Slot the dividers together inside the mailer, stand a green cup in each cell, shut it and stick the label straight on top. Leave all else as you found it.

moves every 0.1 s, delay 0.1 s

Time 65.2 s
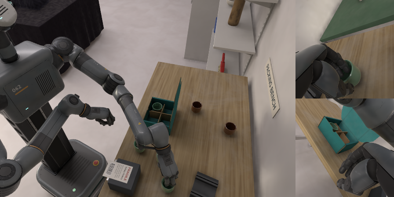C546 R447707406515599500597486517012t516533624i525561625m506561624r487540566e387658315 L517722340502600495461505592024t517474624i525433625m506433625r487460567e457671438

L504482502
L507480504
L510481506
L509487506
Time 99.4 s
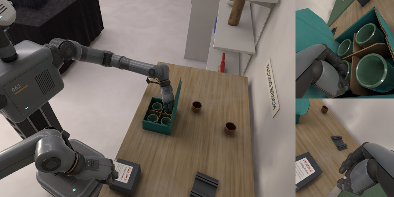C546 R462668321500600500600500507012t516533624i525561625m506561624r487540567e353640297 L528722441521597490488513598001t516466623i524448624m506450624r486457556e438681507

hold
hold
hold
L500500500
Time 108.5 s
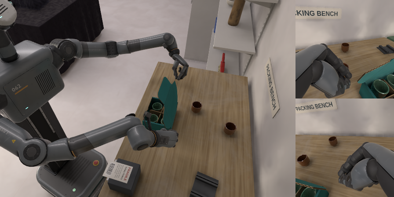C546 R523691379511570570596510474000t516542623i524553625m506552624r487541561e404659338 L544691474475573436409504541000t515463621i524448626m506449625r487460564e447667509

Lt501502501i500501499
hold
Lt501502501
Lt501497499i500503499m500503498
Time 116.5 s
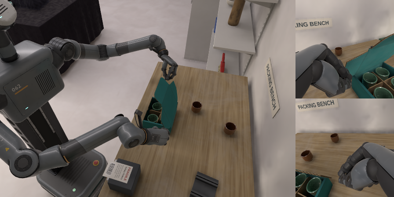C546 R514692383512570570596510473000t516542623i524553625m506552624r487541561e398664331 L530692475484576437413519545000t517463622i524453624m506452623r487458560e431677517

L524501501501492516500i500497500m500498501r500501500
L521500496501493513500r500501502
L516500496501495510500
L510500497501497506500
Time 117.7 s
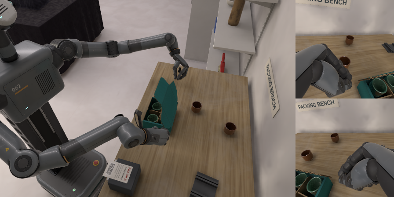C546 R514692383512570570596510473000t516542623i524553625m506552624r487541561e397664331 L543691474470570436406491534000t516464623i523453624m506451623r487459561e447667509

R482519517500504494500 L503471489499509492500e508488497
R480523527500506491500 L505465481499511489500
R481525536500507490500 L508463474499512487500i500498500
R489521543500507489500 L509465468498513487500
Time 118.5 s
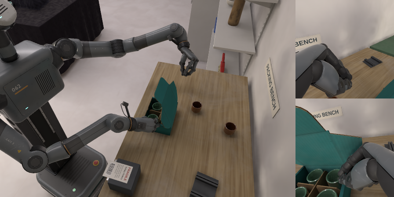C546 R509707411541564565589486457000t516542623i524553625m506552624r487541561e386691349 L548666452475578442426523563000t516464623i523453624m506451623r487459561e457659499

R522496521501504497500e519487523 L489490452498513486500
R521491509502503502500e522479507 L486494455498513487500
R518489500502502506500e523474495 L483498461498512488500
R515490495502500508500e521473490 L485500470499509491500
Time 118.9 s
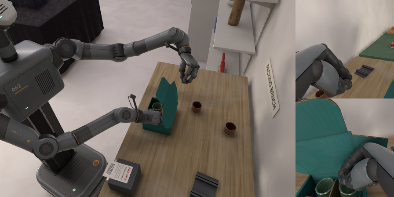C546 R519705419546562564586486451000t516542623i524553625m506552624r487541561e394686360 L543663432481581445446538575000t516464623i523453624m506451623r487459561e459662493

R512492495502500508500e517475492 L489501482499505495500
R509493496502500506500e513480494 L493500491499503497500
R505495498501500504500e509485495
R503497498e505491497
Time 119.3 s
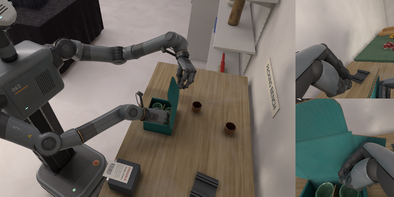C546 R523702417540564566587496451000t516542623i524553625m506552624r487541561e402676357 L539663425483582445454543578000t516464623i523453624m506451623r487459561e458666492

hold
hold
L500499500
L498498500i500498500
L496496500
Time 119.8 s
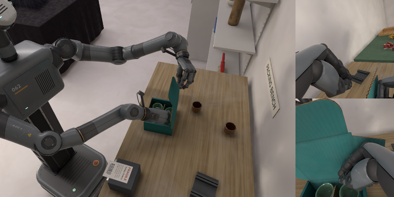C546 R524702417539564566587497451000t516542623i524553625m506552624r487541561e403674356 L539663425483582445454543578000t516464623i523453624m506451623r487459561e458666492

L491494502
L486491504500499501500
L481490505500498501500
L478491505500498501500
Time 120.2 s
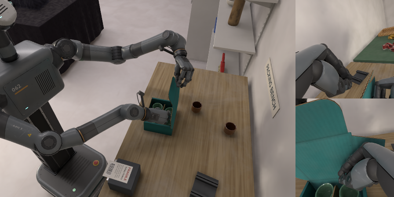C546 R524702417539564566587497451000t516542623i524553625m506552624r487541561e403674356 L535660426483582445454543578000t516464623i523453624m506451623r487459561e457667495

L479495505500498501500
L482499504
L489504502
L495507501
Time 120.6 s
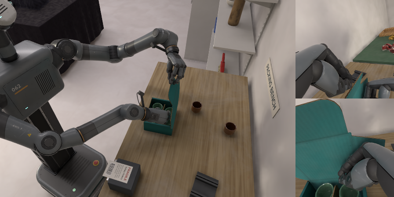C546 R523702417539564566587497451000t516542623i524553625m506552624r487541561e403674356 L526658428484582445451542576000t516464623i523453624m506451623r487459561e451670502

L498509500500500501500
L500508499
L500505499
L500503500
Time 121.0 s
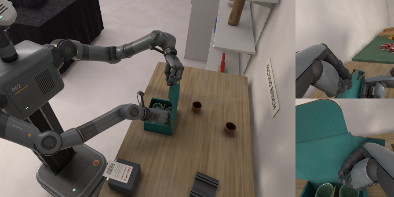C546 R524701417539564566587497451000t516542623i524553625m506552624r487541561e403674356 L525661429483582445450542576000t516464623i523453624m506451623r487459561e449672502

hold
Lt501492498i500504499m500506499
Lt502487495i500504497m500506497r500500499
Lt501493498i500504498m500505498r500499497
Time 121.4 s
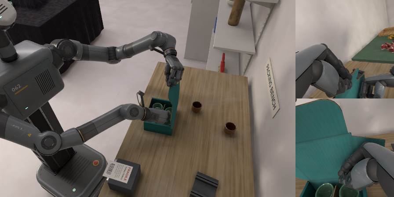C546 R523702417539564566587497451000t516542623i524553625m506552624r487541561e403674356 L525662429483582445450542576000t517464623i523453624m506451624r487459561e449672502

Lt501494498i500505498m500504498
L500502500t501494499i499507498r500499497
L499503500t501496499i499506498
R500500500 L497505501
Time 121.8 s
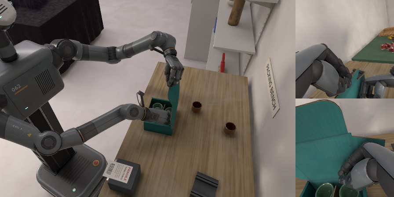C546 R523701417539564566587497451000t516542623i524553625m506552624r487541561e403674356 L525662429483582445450542576000t517462622i524451624m506453623r487458558e449672502

L496507501500500499500t500499500i500504499m500501500r500500501
L495509501r500501502
L495511501500500499500r500501503
L495512501499500497500t500498499r500501503
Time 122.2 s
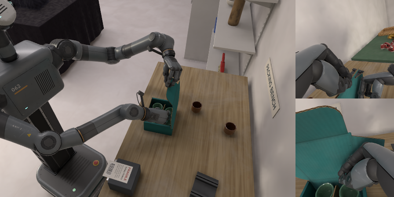C546 R523701417539564566587497451000t516542623i524553625m506552624r487541561e403674356 L523663429484582445451542576000t518463623i524451624m506454624r487458558e447674504

L496511501499500496500
L497513501499500494500r500500502
L498514500498500492500
L499516500497500490500
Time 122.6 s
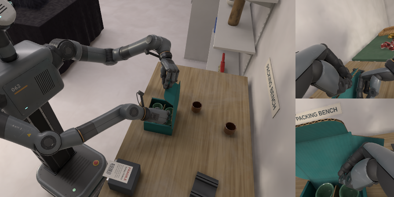C546 R523701417539564566587497451000t516542623i524553625m506552624r487541561e403674356 L521667430490582443454546575000t518463623i524452624m506453624r487459561e443678505

L500518500497500489500
L501521499497500489500
L502522499497500489500
L504523498497500489500
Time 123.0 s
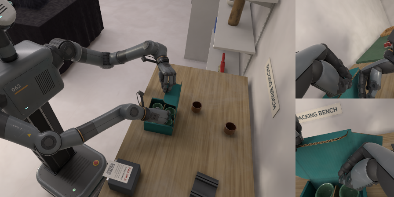C546 R523701417539564566587497451000t516542623i524553625m506552624r487541561e403674356 L521674430503580440461556573000t518464623i524452624m506454624r487459562e437684505

L506522498498500489500t500495499i500504499
L508520497498501491500t500494498m500501499
L508517497498501493500t500493498i500504498m500502499r500500499
Ri500498499 L506512497499500495500t501492498i500501499m500500499
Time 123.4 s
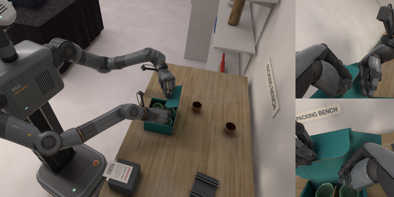C546 R523701417539564566587497451000t516542623i524553625m506552624r487541561e403674356 L524682429515576437471565571000t517464623i523453624m506454623r487459562e433690502

L504507499499500497500t501491497
Lt502490497i500501499m500500499r500500499
L501501499t502489497i500502499m500501499r500500498
Lt502488497m500502499
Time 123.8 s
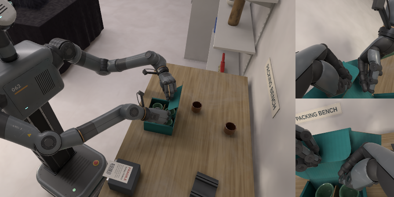C546 R523701417539564566587497451000t516542623i524553625m506552624r487541561e403674356 L525685429518574435475567570000t516463623i523454623m506453622r487459561e432691500

Lt502488496i500503498m500502499r500499498
L500500500t501495499i500499500m500499501r500499497
L496500502500499501500t501500500i500497501m500497502r500499498
L491500505500498503500i500496501r500500501
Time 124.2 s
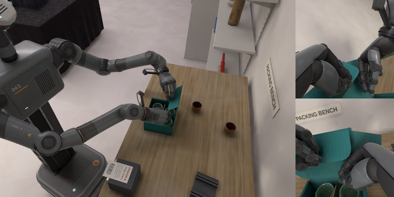C546 R523701417539564566587497451000t516542623i524553625m506552624r487541561e403674356 L525685429518574435474567570000t516463623i523453624m506453622r487458557e432691500

R499500500 L484499509500496506500i500497500
R498501500499500499500e500498495 L478498515500495509500r500501503
R493503500499499496500e496503491 L478498523500494512500
R488503500498497493500e490510487 L484498530500493515500r500501502
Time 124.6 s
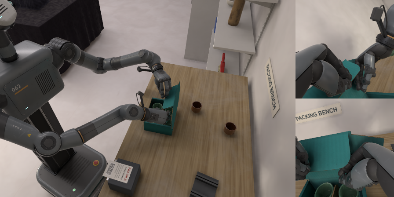C546 R523702417540564565587495451000t516542623i524553625m506552624r487541561e403674355 L518684434515576437463564568000t516464623i524453624m506451624r487458560e426692504

R480498495498497493500e485513479 L493498537500492516500
R475489490498496495500e484508470 L502499542500491516500
R475478480499495500500 L508500543501491516500
R478472471500493505500 L512501541501491517500
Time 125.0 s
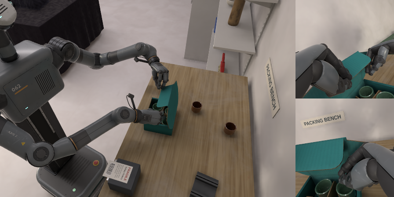C546 R514699414542563566589487456000t516542623i524553625m506552624r487541561e397678346 L515684451504578438441552562000t516464623i524453624m506451624r487459561e419689512

R486472462500491510500 L516503537500491517500e509483512
R495479455499489512500 L520506533500491516500
R508487452499489513500e507446474 L524509529501491516500
R519495454499490512500e511456493 L526511525501491516500t501498499i500498500
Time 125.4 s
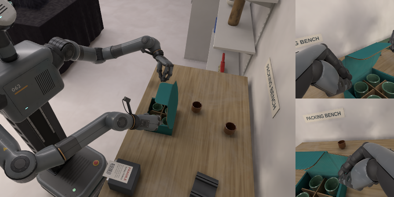C546 R508689397524568569595499469000t516542623i524553625m506552624r487541561e395662327 L522686466492578438422534553000t516464623i523453624m506451624r487459561e423683517

R526502462500493508500 L528511522501491516500i500498500
R528506470500495505500 L529510519501491516500i500498500
R522507482 L528508513501491516500
R514504491499499501500 L528505506501490516500
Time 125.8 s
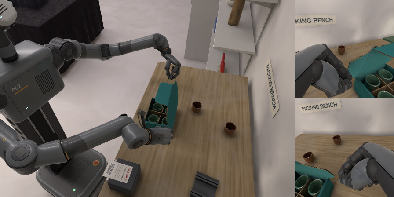C546 R519690382510569571597509478000t516542623i524553625m506552624r487541561e402650329 L534690475481575437410513542000t516465623i523453624m506451624r487459561e434675516

R506503496499500501500 L525502500501491514500
L521500497501493512500
L515500496501495509500
Rt501504499i500497499 L509499497501496505500
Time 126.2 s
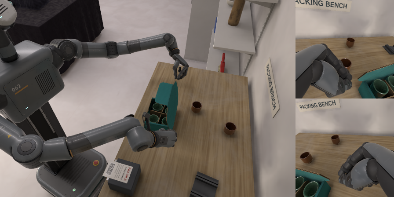C546 R521691380508570571597510478000t516542623i524553625m506552624r487541561e405650334 L545691475473571435405493532000t516465623i523453624m506451624r487459561e446668510

L504500499
hold
hold
hold
R500500502 L499500498
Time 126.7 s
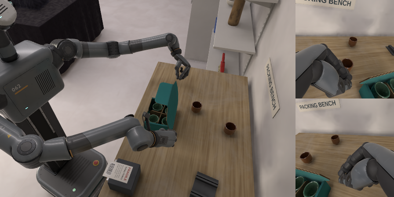C546 R521691380509570571597510478000t516542623i524553625m506552624r487541561e405650334 L546691474473570434405490529000t516465623i523453624m506451624r487459561e448666508

R499500504 L498500496
R498500509 L496500494
R498500512 L494500491
R498500514 L494500489
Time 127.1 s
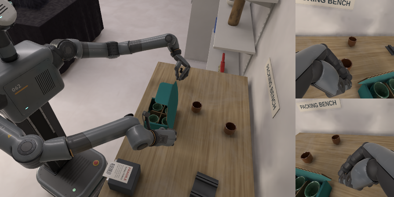C546 R521692382509570571597510478000t516542623i524553625m506552624r487541561e405650334 L546691473473570434405490529000t516465623i523453624m506451624r487459561e447667508

R499500513 L495501489
R500500511 L497500491
R501500509 L498500493
R501500506 L498500495
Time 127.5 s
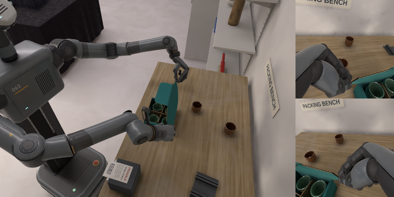C546 R521692388508570571597510478000t516542623i524553625m506552624r487541561e405650335 L543692468473570434405490529000t516465623i523453624m506451624r487459561e445669509

R501500503 L499500496
hold
hold
hold
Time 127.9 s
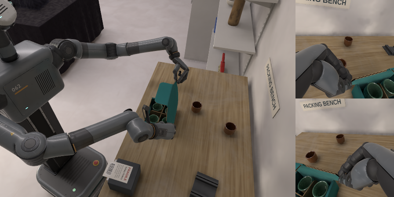C546 R521692389509570571597510478000t516542623i524553625m506552624r487541561e406650336 L543692466473570434405490529000t516465623i523453624m506451624r487459561e445670509

L499500500
R500500501 L498499499
R499500501 L498500499
R498500502 L497500499
R497501502 L495500499
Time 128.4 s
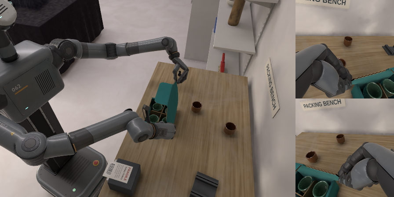C546 R521692390509570571597510478000t516542623i524553625m506552624r487541561e406650336 L543692466473570434405490529000t516465623i523453624m506451624r487459561e444670510

R495501503e498498495 L494501500
R493502503t500503499e497498493 L492502500t501496499i500502499m500505499
R492502504t500506498i500498499m500498499e496500493 L490502499t501492498i500500499m500503498r500500499e491501508
R492502506i500498499 L489502498t501496500i500501500m500504499r500499498
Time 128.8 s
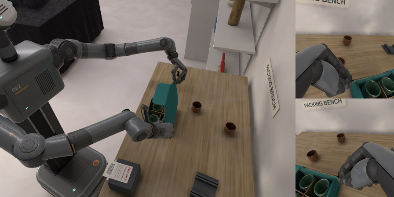C546 R519692391509570571597510478000t517543623i524552624m506552624r487541561e405650334 L540692466473570434405490529000t517463622i523455623m506452624r487459561e442671511

R492502508t501506498i500497499r500500499 L489502496499500500500
R492502511 L488502493
R492501515 L487502490r500500501
R492500519 L486501486r500501502
